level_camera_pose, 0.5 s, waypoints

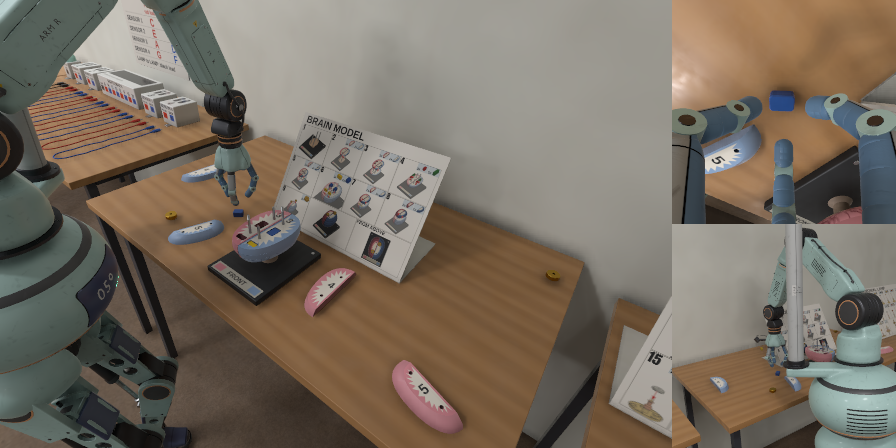R -251 534 870, 0 100 -1, 90 0 -44, 42, tips 0 -29 146, 25 14 147, -25 14 146. Base. Camera 598, 2 58 81, 100 -4 0
R437634467500600499590500456042t500500500i500500500m500500500 B500500500

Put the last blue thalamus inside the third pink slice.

R437645466500600500588500452042
